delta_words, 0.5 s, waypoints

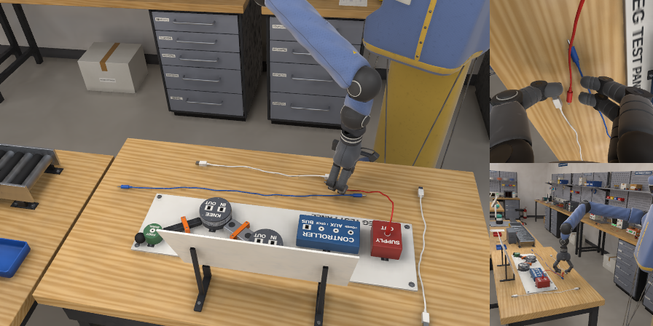R 259 993 962, -2 100 2, -53 1 -85, 26, tips 0 -25 159, 15 24 160, -15 23 160. Base. Camera 1028, -3 68 73, 100 5 0

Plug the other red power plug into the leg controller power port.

R left 6 down 10 away 4 tipaway 1 tipleft 1 close 1t500500500i500501500m500500500 B500500501
